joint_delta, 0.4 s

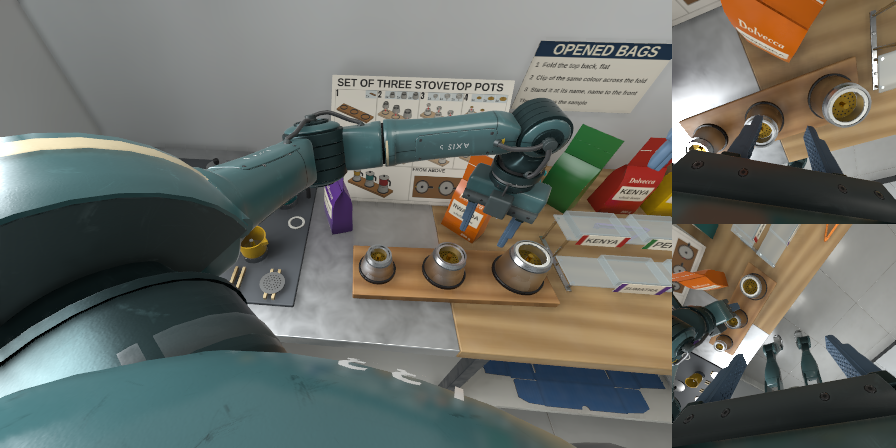R joints 121 17 -99 77 -62 97 -121, 478 -54 376, 0 0 -100, 0 -100 0, 110. L joints 70 24 -68 79 -111 98 59, 537 122 128, 2 -1 -100, 16 -99 1, 58. Torso joints 390. Base. Head 45 47. Camera 86 56 538, 48 48 -73, 71 -71 0

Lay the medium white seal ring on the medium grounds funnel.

L447681531699535512534500 B500500500
